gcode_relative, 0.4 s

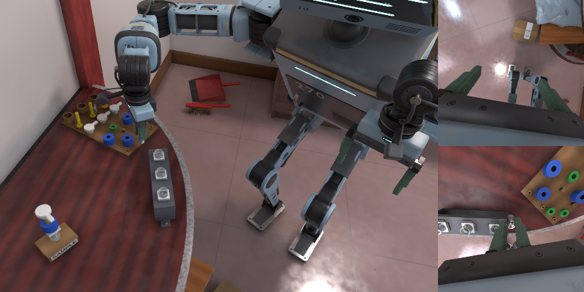R 505 -353 123, 0 0 -100, -39 -92 0, 16. L 380 206 297, 0 0 -100, 0 -100 0, 110. Base. Camera 961 229 805, -59 -40 -70, -63 77 9

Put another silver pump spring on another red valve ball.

T1 G91 G1 X25.9 Y89.4 Z1.8 A0.0 B0.0 C0.0 S14.2
